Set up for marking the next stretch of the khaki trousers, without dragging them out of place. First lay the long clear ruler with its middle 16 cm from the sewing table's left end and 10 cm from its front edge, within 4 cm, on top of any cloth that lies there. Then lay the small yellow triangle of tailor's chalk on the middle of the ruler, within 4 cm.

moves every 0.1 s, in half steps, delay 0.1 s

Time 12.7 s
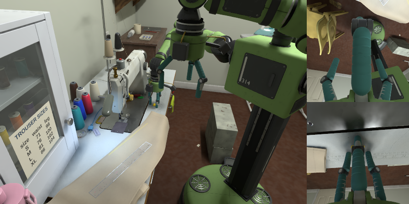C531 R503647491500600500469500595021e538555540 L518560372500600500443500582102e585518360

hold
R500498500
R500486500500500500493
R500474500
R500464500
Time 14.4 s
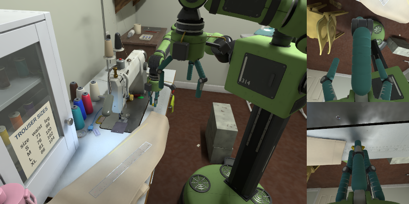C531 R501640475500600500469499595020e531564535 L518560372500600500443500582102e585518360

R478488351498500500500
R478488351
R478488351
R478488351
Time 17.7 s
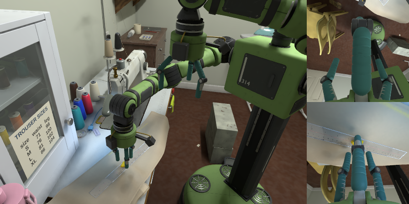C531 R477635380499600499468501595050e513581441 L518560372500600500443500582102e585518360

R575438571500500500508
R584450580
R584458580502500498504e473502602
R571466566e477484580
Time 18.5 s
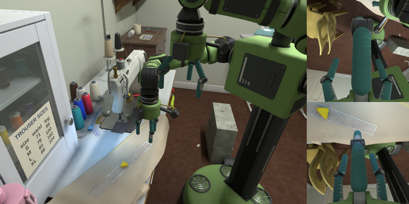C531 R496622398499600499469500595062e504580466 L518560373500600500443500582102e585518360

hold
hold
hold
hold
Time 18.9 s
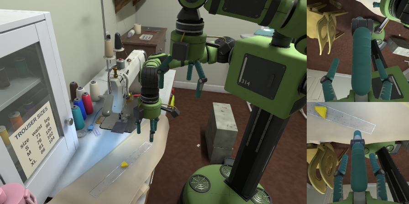C531 R496622398499600500469500595062e504580467 L518560372500600500443500582102e585518360

hold
hold
hold
hold
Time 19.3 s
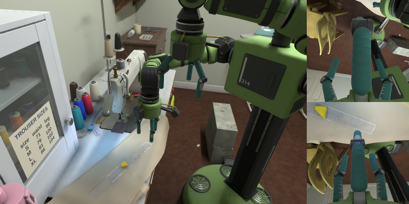C531 R496622398499600500469500595062e504580466 L518560372500600500443500582102e585518360

hold
hold
hold
hold
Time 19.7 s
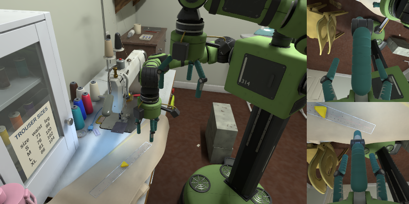C531 R496622398499600500469500595062e504580466 L518560372500600500443500582102e585518360

done
